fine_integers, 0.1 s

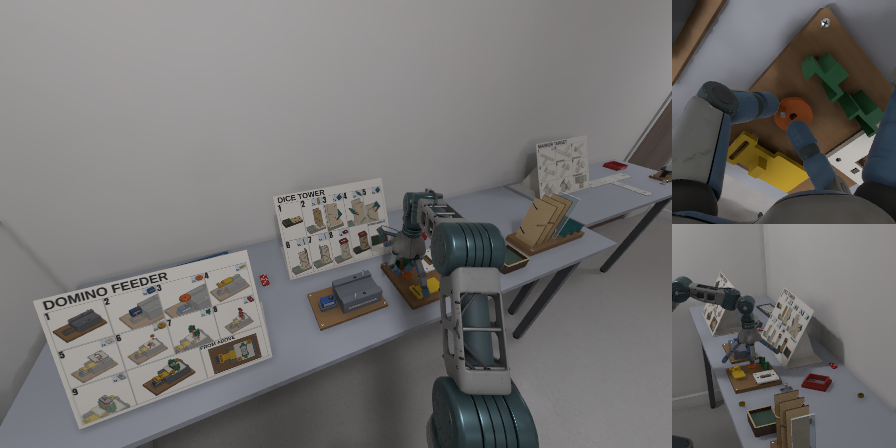R 678 142 57, 0 0 -100, 59 -81 0, 18, tips 0 -20 157, 124 0 138, 0 17 156, -123 0 139. Base. Camera 24 188 689, 78 23 -58, 29 -96 0
67797,14154,5668,-29842,-9800,28,1792,0,-1969,15696,12424,0,13788,0,1723,15613,-12302,0,13855,0,0,0

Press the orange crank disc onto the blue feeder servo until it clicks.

67707,14135,4855,-29833,-9829,22,1364,0,-1669,15595,12324,0,13888,0,1324,15513,-12383,0,13733,-1,0,0
